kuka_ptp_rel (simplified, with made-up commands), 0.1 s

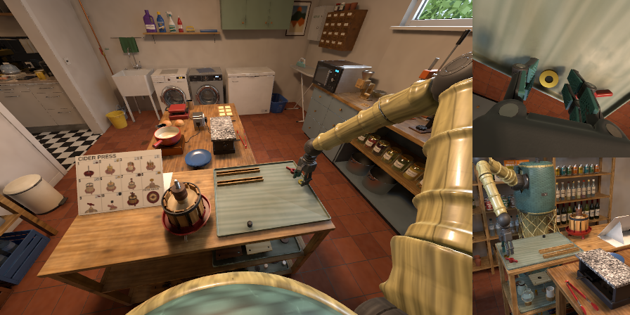R joints 129 39 6 100 -54 -35 93, 704 -478 45, 1 0 -100, 96 27 1, 56. Torso joints 661. Base. Head -8 40. Camera 135 -13 739, 76 -11 -64, -14 -99 0

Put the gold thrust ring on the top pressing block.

PTP_REL {A1 -0.67, A2 -0.10, A3 0.08, A4 -0.29, A5 0.11, A6 0.33, A7 -0.10}
